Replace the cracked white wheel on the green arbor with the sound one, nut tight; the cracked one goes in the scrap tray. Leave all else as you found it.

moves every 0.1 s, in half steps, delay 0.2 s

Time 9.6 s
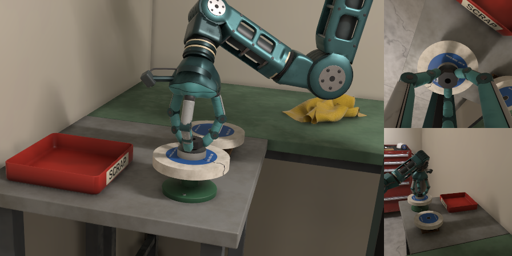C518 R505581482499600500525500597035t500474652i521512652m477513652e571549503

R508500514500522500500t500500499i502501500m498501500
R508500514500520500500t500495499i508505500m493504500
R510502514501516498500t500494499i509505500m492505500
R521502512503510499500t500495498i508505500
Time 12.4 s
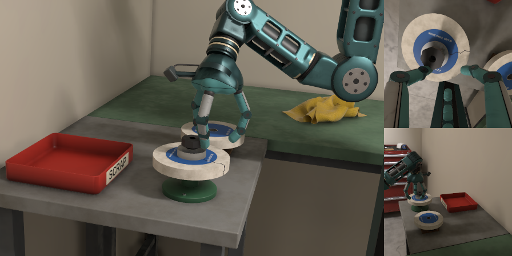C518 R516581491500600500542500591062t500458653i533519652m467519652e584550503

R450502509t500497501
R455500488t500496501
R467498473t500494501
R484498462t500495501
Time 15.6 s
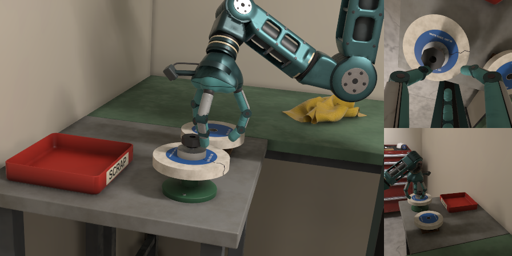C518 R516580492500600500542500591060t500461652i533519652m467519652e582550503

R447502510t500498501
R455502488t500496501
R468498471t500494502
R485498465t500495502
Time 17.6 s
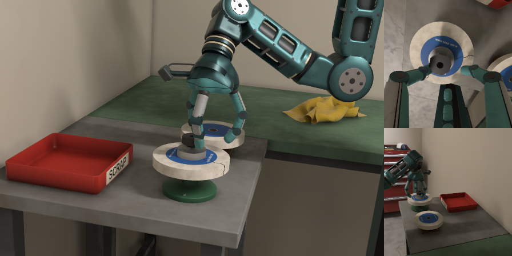C518 R515580487500600500543500590062t500458652i533519652m467519652e582550503

R472500541t500503500
R458500527t500498500
R454500509t500495501
R459500489t500494501
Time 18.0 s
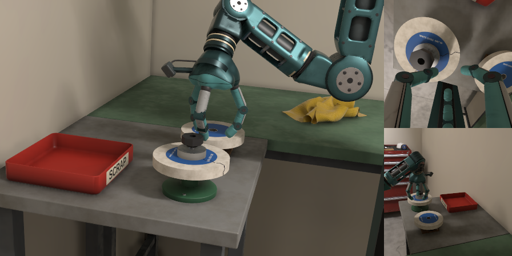C518 R514580496500600500543500590055t500469651i533519652m467519652e580550504

R467500475t500492502
R484500464t500492502
R499500457t500491502
R517500459
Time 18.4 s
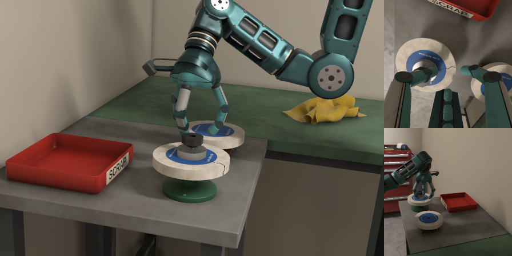C518 R504580495500600500544500590056t500466651i533519652m467519652e572549504

R534500466t500494501
R544500478t500499500
R548500492t500502500
R546500509t500505499
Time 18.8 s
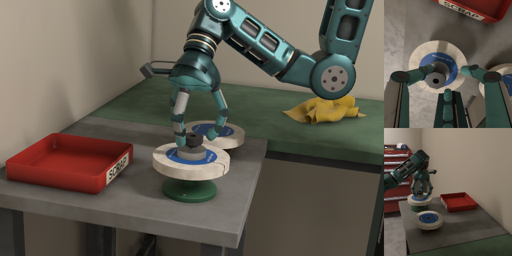C518 R506580487500600500544500590063t500456653i533519652m467519652e574550503

R538500523t500506499
R525500535t500508499
R507500543t500507499
R488500544t500506499
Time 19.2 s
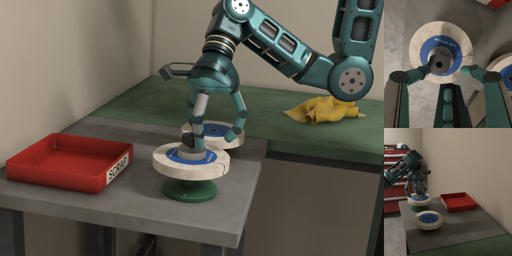C518 R515580488500600500543500590063t500456653i533519652m467519652e582550503

R470500540
R458500527
R452502508t500497501
R458500487t500496501
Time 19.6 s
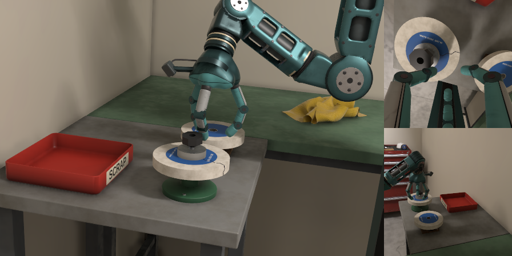C518 R514579496500600500543500590056t500467651i533519652m467519652e580550504

R469500474t500495501
R485500465500500500500t500495501
R500500460t500495501
R519500460
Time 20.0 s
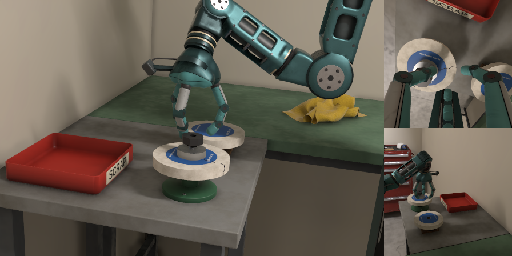C518 R505579495500600500543500590058t500465652i533519652m467519652e572549504

R530500466t500503500i498499500m502499500
R517502470t500501499i493496500m507496500
R500502470i490494500m510494500
R492500480i490494500m510494500
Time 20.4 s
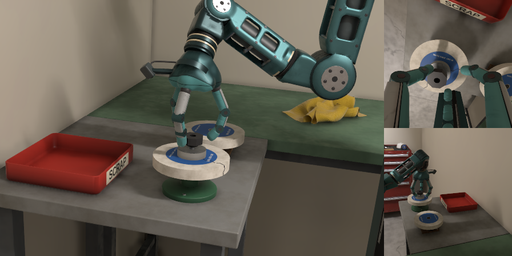C518 R506579487500600500544500590062t500458653i533519652m467519652e574550503

Rt500505499i498499499m502499499
Rt500516497i489494495m511494495
Rt500526492i478487487m522487487
Rt500527489i471483481m530483481
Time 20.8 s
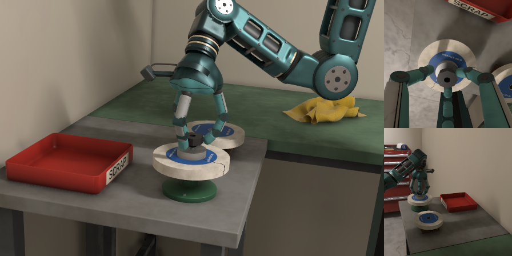C518 R506580483500600500543500590046t500460652i523513652m477514652e573550503

R500500500t500520491
R498500499500492500500i474485483m526485483
R498498499500478500500
R498492499500474500500
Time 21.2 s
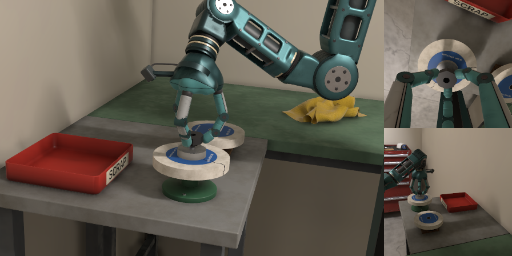C518 R506580483500600500543500590033t500472650i520511650m480512650e573550503

R500484500
R495480509500502500500
R483484522500514500500
R468492541501522498500
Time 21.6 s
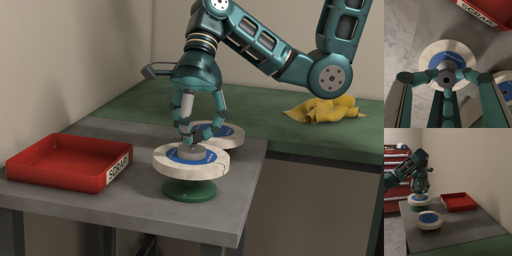C518 R506578483500600500531500595033t500472650i520511650m480512650e570549503

R451502558500526500500
R442510570500530500500
R438512575500532500500
R438514575502534501500
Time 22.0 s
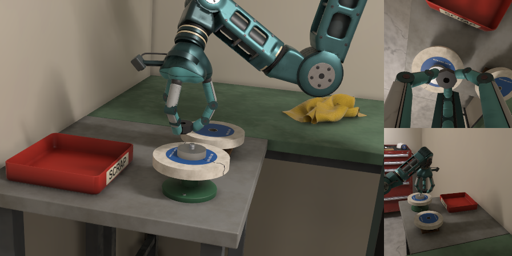C518 R499576491500600500544500590033t500472650i520511650m480512650e566548504

R440516576502536501500
R440516576502536501500
R438516575502538501500
R439518573501538503500
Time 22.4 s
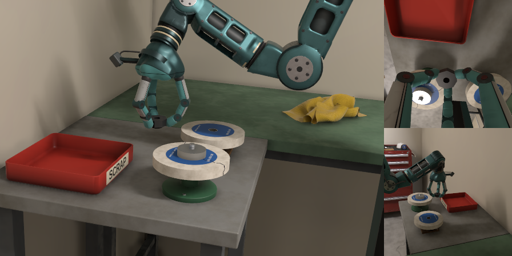C518 R486579507501600500565500576033t500472650i520511650m480512650e557546508

R440522574501536503500
R440524574502536501500
R440524574502536501500
R441530572501534503500
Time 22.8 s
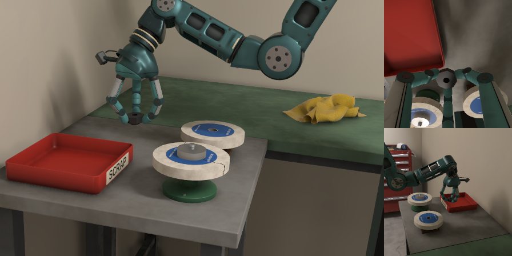C518 R473584523501600500583500556033t500472650i520511650m480512650e548542514

R443536568501530503500
R451542558499528502500
R462550544502524501500
R478550526502518501500
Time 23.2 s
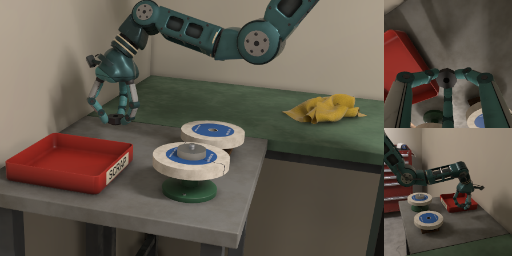C518 R461590538501600500594499534033t500472650i520511650m480512650e538536520

R490542509
R498534499
R501526498
R501516498t500510496i486492493m514492493
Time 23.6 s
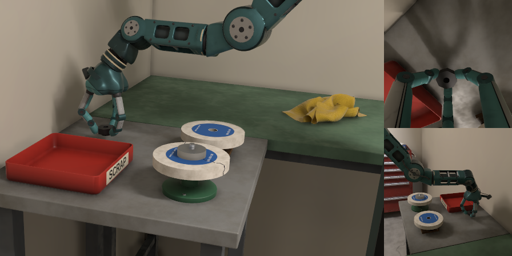C518 R455601545501600500598499521033t500472650i520511650m480512650e532531524

R498510499t500499500i499500500m501500500
Ri501500500m499500500
Rt500499500i501501500m499501500
Rt500499500i501501500m499501500
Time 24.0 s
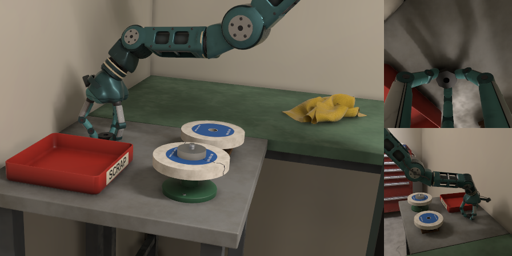C518 R455604545501600500598499521034t500471650i521512650m479512650e531530524

Rt500498500i501501500
Rt500498500
hold
R502498501t500501500
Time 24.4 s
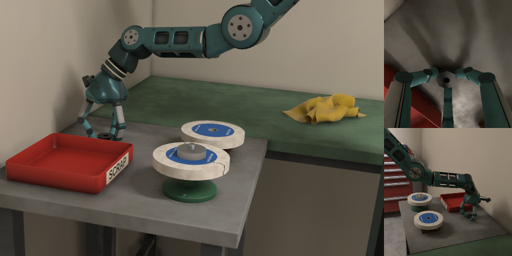C518 R455604545500600500598500521039t500469650i523513650m477513651e531530524

R502490501t500503500
R500478500t500500501i504503501m495503501
R500466500i505503501
R505454491500498500500t500494501i508505501m492505501
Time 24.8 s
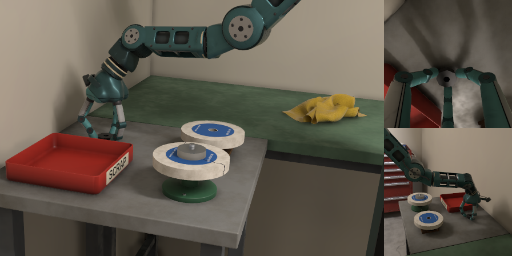C518 R455603545500600500598500521039t500470650i523513650m477513651e532531524

R519446477500490500500t500489501i511506501m489506501
R535446458500484500500t500490501
R548452441500480500500t500493501i507504501
R556460429498478499500
